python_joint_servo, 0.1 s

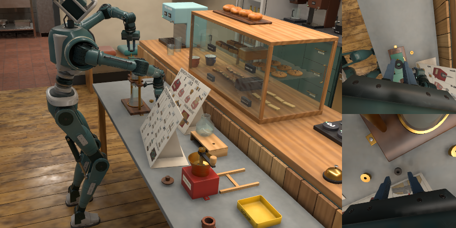R joints 77 21 -106 71 85 -67 -112, 519 -115 47, 0 -1 -100, 26 96 -1, 46. L joints 116 25 -96 105 -74 99 -39, 408 88 370, 10 18 -98, 89 -45 0, 21. Torso joints 430. Base. Camera -238 -2161 982, 35 84 -42, 93 -37 3
right.servo_j([1.350, 0.363, -1.853, 1.241, 1.478, -1.174, -1.948])
right.gripper.move(0.046)
left.servo_j([2.019, 0.432, -1.669, 1.832, -1.288, 1.720, -0.673])
left.gripper.move(0.021)
torso.move(0.430)
base.move(0.000, 0.000, 0.000)

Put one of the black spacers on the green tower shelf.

left.servo_j([2.001, 0.438, -1.680, 1.856, -1.306, 1.702, -0.657])
left.gripper.move(0.014)
